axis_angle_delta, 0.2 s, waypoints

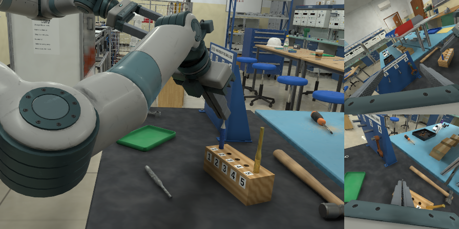R 740 5 155, 52 48 -71, 67 -74 0, 3. L 620 335 317, 92 -24 -31, -34 -88 -34, 128. Camera 524 -754 374, 12 95 -28, 99 -11 6

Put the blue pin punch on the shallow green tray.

right position: 0.0 0.1 4.9; rotation: 0.71 -0.49 0.51 0.4; gripper: 0.0
left position: 0.0 0.0 0.0; rotation: 0.64 -0.77 -0.04 0.1
